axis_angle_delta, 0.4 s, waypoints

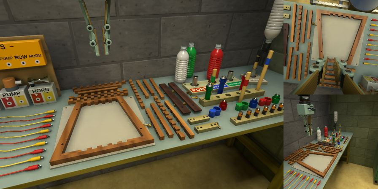R 780 -379 271, -2 0 -100, 0 100 0, 19. Base. Camera 152 -356 429, 84 -23 -50, -27 -96 -2

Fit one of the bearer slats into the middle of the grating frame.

position: 9.2 3.6 -10.8; rotation: 0.07 -0.99 0.07 1.1
base: 0.0 0.0 0.0
